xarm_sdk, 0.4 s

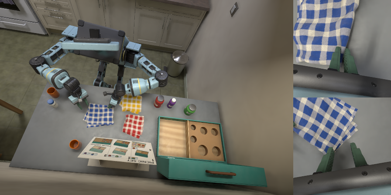R 581 9 96, 26 22 -94, 84 -53 11, 40. L 514 171 26, 35 -35 -87, -94 -11 -34, 10. Base. Camera 899 404 1111, -44 3 -90, -20 97 13
right.set_servo_cartesian([581.3, 8.7, 96.3, 173.5, -19.2, 59.7])
right.set_gripper_position(310)
left.set_servo_cartesian([514.0, 170.8, 26.1, -158.7, -21.5, -91.5])
left.set_gripper_position(77)
base.move(0.0, 0.0, 0.0)

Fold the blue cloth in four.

right.set_servo_cartesian([614.9, 24.4, 97.1, 175.5, -20.8, 44.4])
left.set_servo_cartesian([514.0, 170.8, 26.2, -158.7, -21.6, -91.6])
left.set_gripper_position(40)
base.move(0.1, 0.0, 0.0)
